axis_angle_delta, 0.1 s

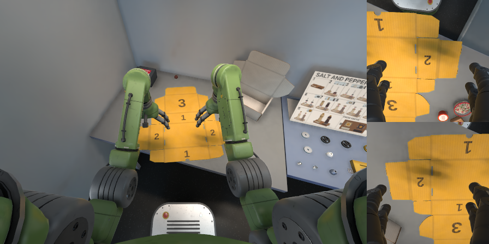R 494 -137 165, 0 0 -100, -9 100 0, 126, tips 18 -74 147, 18 74 147, -18 74 147, -18 -74 147. L 470 143 165, 0 0 -100, -9 100 0, 126, tips 18 74 147, 18 -74 147, -18 -74 147, -18 74 147. Base. Head 0 57. Camera 103 0 755, 54 0 -84, 0 -100 0

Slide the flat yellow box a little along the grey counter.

right position: 0.0 0.0 -1.7; thumb: 0.0 0.0 0.0; ring: 0.0 0.0 0.0
left position: 0.0 0.0 -1.7
base: 0.0 0.0 0.0
